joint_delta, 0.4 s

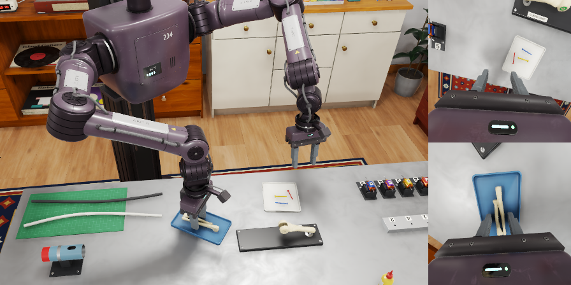R joints 98 35 -116 95 -67 4 128, 499 -167 19, 2 1 -100, 37 -93 0, 36. L joints 112 29 -125 83 -58 17 118, 603 171 104, 16 -9 -98, -46 -89 0, 50. Torso joints 676. Camera 1060 -629 927, -56 52 -65, 68 73 0

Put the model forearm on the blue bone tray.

R510505506507489506502500 L500500500501500500500500
